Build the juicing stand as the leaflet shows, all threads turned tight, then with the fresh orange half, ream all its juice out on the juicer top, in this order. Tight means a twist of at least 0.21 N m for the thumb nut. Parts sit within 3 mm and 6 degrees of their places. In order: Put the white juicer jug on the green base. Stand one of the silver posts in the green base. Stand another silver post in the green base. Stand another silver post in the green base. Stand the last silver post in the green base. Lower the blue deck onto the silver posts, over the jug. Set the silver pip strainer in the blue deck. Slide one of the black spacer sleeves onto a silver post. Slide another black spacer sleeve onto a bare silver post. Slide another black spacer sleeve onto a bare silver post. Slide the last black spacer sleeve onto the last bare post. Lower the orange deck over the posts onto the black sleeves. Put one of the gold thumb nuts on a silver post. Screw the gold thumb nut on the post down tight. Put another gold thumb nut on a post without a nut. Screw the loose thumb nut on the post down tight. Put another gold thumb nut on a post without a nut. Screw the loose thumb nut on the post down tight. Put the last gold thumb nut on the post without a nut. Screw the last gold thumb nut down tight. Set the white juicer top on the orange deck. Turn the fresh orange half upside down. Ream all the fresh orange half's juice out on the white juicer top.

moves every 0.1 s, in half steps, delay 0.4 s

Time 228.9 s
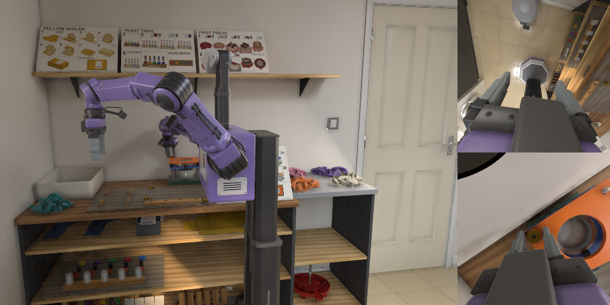C510 R406606797507594534598500481037e428545699 L386558541500600500482500598094e458503498

R498500499500454500500
R498500499500452500500
R498500499500452500500e514490508
R498500499500452500500
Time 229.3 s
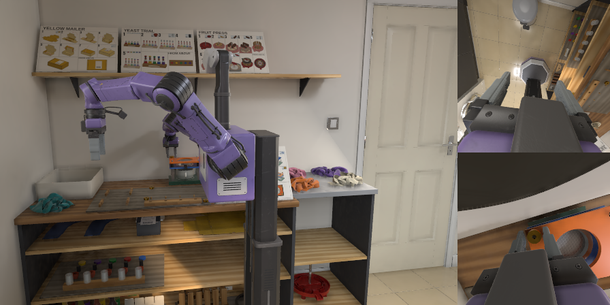C510 R406606797496594534599500510037e429540698 L386558541500600500482500598094e458503498

R501500498500454500500
R499500497500452500500
R499500497500452500500
R498500499500452500500
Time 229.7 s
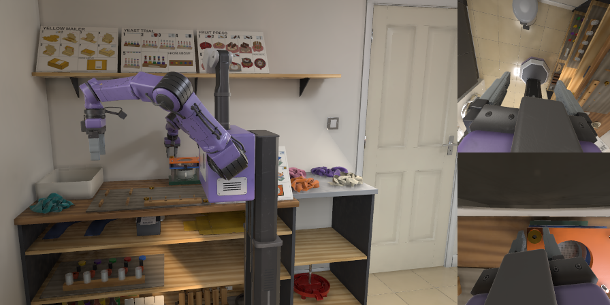C510 R405606797488594532594500535037e432537699 L386558541500600500482500598094e458503498

R498498499500456500500
R500500500500470500500
R501500498500488500483
R500498500499512502500
